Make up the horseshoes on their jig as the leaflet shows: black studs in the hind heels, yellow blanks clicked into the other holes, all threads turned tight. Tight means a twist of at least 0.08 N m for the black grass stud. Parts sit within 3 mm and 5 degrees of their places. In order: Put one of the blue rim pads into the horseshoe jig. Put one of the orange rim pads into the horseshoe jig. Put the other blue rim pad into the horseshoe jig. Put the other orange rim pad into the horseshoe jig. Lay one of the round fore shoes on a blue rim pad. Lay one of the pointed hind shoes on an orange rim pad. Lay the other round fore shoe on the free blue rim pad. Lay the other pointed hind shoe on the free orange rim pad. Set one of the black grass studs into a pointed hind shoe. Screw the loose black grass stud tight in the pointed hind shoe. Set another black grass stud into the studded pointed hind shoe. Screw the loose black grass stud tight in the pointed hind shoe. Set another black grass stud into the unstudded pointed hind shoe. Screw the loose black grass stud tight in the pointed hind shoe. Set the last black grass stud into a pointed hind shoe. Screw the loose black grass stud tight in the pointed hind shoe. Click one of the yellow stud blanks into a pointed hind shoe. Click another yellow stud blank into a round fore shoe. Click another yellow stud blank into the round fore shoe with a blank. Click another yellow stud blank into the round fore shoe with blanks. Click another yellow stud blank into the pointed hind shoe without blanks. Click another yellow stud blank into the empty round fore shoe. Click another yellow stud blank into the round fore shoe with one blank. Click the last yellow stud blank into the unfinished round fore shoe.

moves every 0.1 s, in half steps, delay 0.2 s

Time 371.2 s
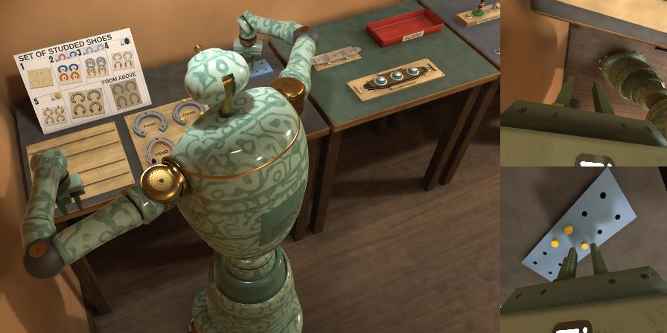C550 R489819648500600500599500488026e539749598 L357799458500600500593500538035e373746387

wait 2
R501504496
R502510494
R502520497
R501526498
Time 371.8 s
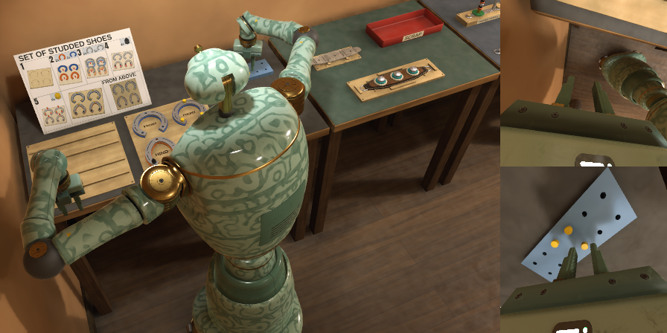C550 R489820648500600500599500488026e539749598 L357799458500600500593500538035e373746387

R500522500
R501514498
hold
hold
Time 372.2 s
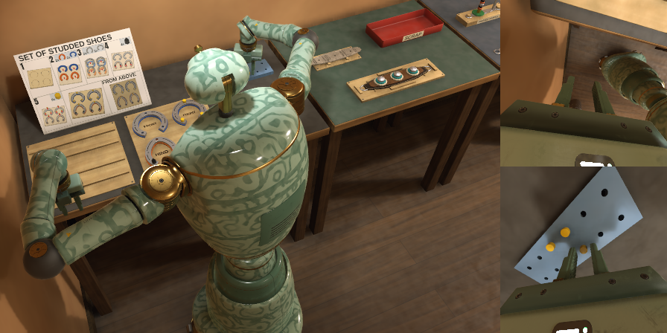C550 R489825647500600500599500488026e539751598 L357799458500600500593500538035e373746387

hold
R500500500500502500474
hold
hold
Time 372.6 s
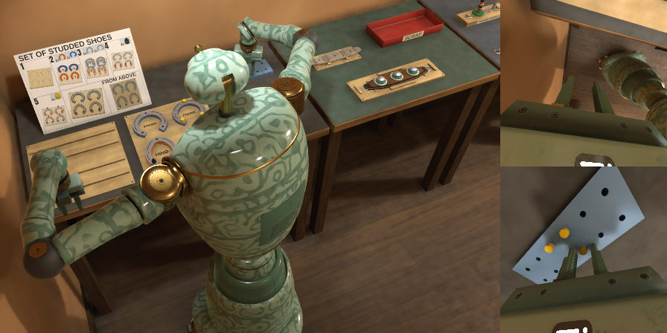C550 R489825647500600500599500487013e539751598 L357799458500600500593500538035e373746387

hold
R500498500
R500490500
R500478497
R491458488
R479444474
